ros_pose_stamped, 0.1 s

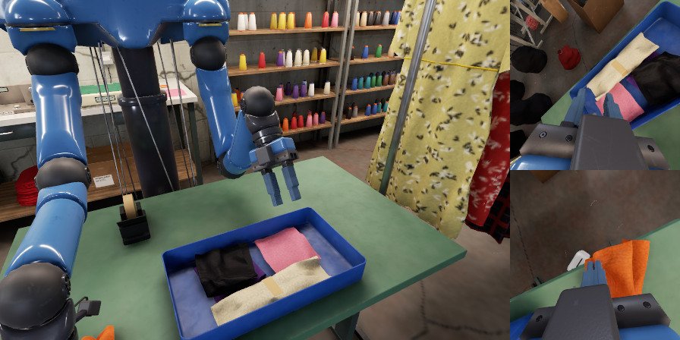R 769 -228 31, 27 -7 -96, -27 -96 0, 2. L 601 215 196, 64 0 -77, -63 -58 -52, 36. Base. Camera 1035 -53 548, -80 36 -49, 42 91 -1
right_pose: {position: {x: 0.7687, y: -0.2283, z: 0.0307}, orientation: {x: 0.981, y: -0.137, z: 0.139, w: 0.019}}
right_gripper: {position: 0.0018}
left_pose: {position: {x: 0.6014, y: 0.2154, z: 0.1958}, orientation: {x: -0.836, y: 0.431, z: -0.301, w: 0.158}}
left_gripper: {position: 0.0362}
base: {forward: 0.0000, left: 0.0000, turn_left: 0.000}

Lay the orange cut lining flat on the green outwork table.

right_pose: {position: {x: 0.7644, y: -0.2266, z: 0.0429}, orientation: {x: 0.978, y: -0.136, z: 0.153, w: 0.024}}
right_gripper: {position: 0.0035}
left_pose: {position: {x: 0.6013, y: 0.2154, z: 0.1958}, orientation: {x: -0.836, y: 0.430, z: -0.300, w: 0.157}}
base: {forward: -0.0001, left: 0.0000, turn_left: 0.000}
